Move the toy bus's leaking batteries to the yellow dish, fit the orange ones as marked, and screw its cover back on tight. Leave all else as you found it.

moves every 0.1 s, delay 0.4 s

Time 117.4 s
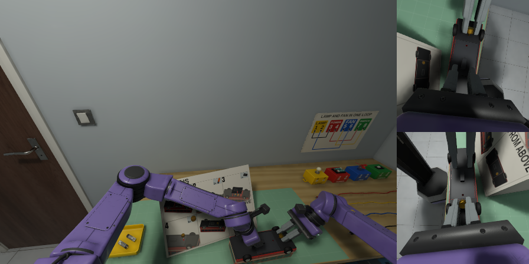C528 R582661324443582492466486593016e616589249 L554659320557582508514501401026e442594329

R492502499508472476500
R494503500505479481500
R496504500503486487500
R498504500501492493500
R500502499
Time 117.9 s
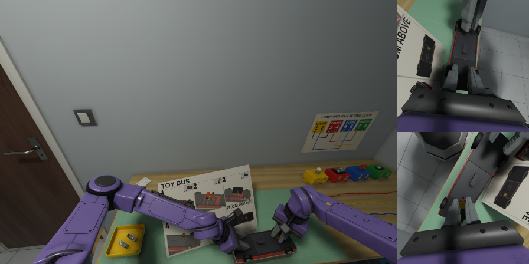C528 R577661323491600499417493556016e613577251 L545660319570571510514500401026e427599325

hold
hold
R500500500
hold
hold
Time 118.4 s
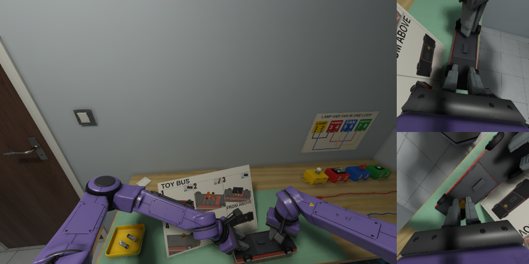C528 R577662323500600500412500547016e611574254 L545660319570571510514500401026e427599325

L500500499
R500499499
hold
L499500499
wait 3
R499502500500495500500 L501505500e500507499
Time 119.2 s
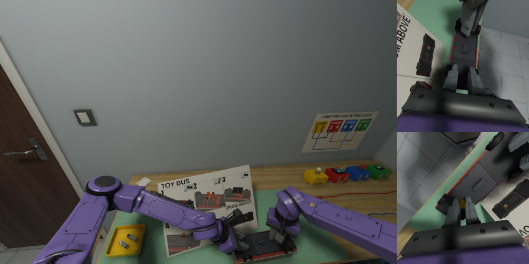C528 R577662323500600500412500547016e611574254 L545660319570571510514500401026e427599325

R500503500500488500500 L501511500
R500504500501481500500 L501514500
R500504500501478500500 L501513500
R500506500500482500500 L500509500
R500507500500488500500 L499506499500500500500
R501508501
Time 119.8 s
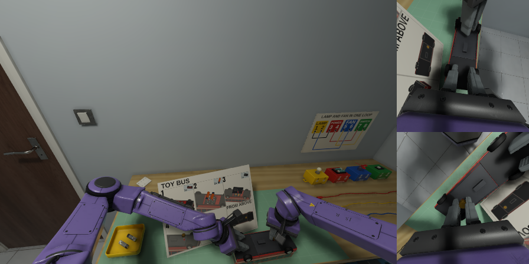C528 R577662323500600500408500539016e611574254 L545662319570571510514500401026e427601325

R501508501 L499506500
R501507501
hold
hold
R501503501
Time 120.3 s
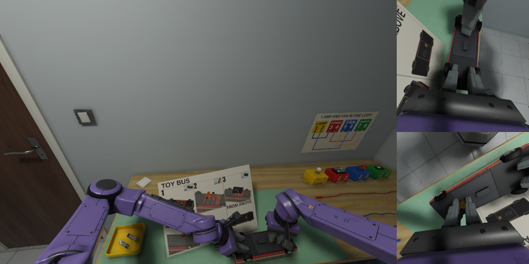C528 R577664323500600500402500519016e611575255 L546664319571570510514500401026e427603325

R501500501
R501498501
hold
R501498501
hold
hold
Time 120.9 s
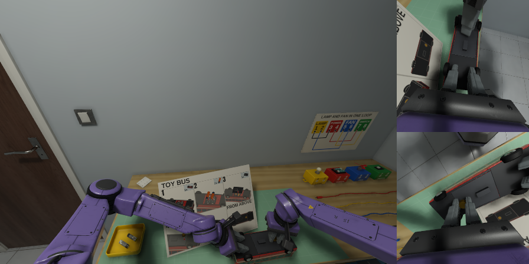C528 R577664323500600500402500519016e611575254 L546664319571570510513500401026e427602325

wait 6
R501501501
R502501501
R502502501
R501503501
R501504501
R500505501
